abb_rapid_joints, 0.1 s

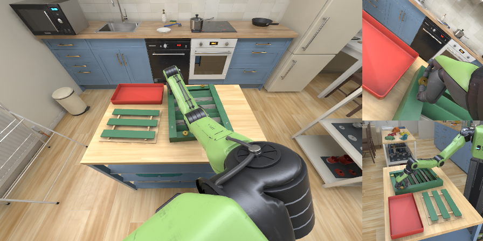R joints 48 18 59 -74 20, 701 -366 53, 0 0 -100, 87 -50 0, 11, tips 16 29 106, 18 65 108, 6 44 74, -10 41 66. Torso joints 686. Base. Head -35 52. Camera 112 -43 585, 51 -35 -79, -57 -82 0
MoveAbsJ [48.0,18.0,59.5,-73.5,20.0], vmax, fine, tool0;
g_MoveTo 10.7;
Set_thumb [16.4,28.9,106.2];
Set_index [18.3,65.3,108.2];
Set_middle [6.5,43.9,74.0];
Set_ring [-9.9,41.0,65.7];
Set_torso [686.4];
Set_base [0.0,0.0,0.0];
Set_head [-34.9,51.9];

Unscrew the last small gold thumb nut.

MoveAbsJ [48.0,18.0,59.4,-73.5,20.0], vmax, fine, tool0;
g_MoveTo 0.0;
Set_thumb [12.3,35.4,104.2];
Set_index [22.4,59.3,106.2];
Set_middle [6.5,44.4,74.4];
Set_ring [-9.9,41.0,65.8];
Set_head [-34.8,51.9];
